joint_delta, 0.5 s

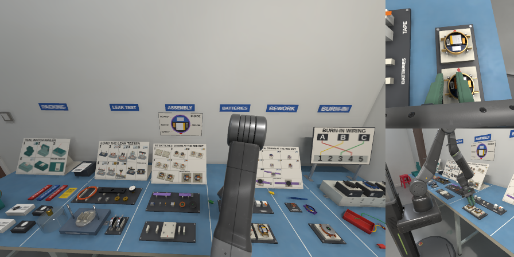R joints 4 41 108 119 -36 123, 435 -111 46, 14 -52 -84, -97 -26 0, 21. Torso joints 460. Base. Camera -79 27 742, 89 28 -35, 30 -96 0

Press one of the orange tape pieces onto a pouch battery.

R498506498495502508500 B500500500
